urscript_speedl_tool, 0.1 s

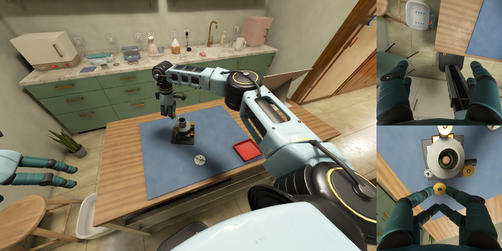R -96 435 491, 0 100 0, -14 0 -99, 17, tips 18 -15 130, 19 18 131, -19 6 127, -19 -6 127. L -329 290 81, 0 100 0, 88 0 47, 112, tips 19 66 131, 19 -66 131, -19 -66 131, -19 66 131. Base. Head -28 47. Camera 586, 0 73 69, 100 0 0

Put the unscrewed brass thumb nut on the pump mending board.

speedl(in_tool([-0.132, 0.171, 0.081, 0.00, 0.00, 0.00]), a=5) # right
rq_move(249) # right
set_thumb([0.000, 0.000, 0.000]) # right
set_index([0.000, 0.000, 0.000]) # right
set_middle([0.000, 0.000, 0.000]) # right
set_ring([0.000, 0.000, 0.000]) # right
speedl(in_tool([0.000, 0.000, 0.000, 0.00, 0.00, 0.00]), a=5) # left
rq_move(0) # left
set_thumb([0.000, 0.000, 0.000]) # left
set_index([0.000, 0.000, 0.000]) # left
set_middle([0.000, 0.000, 0.000]) # left
set_ring([0.000, 0.000, 0.000]) # left
set_base([0.000, 0.000, 0.00])
set_head([0.00, 0.00])
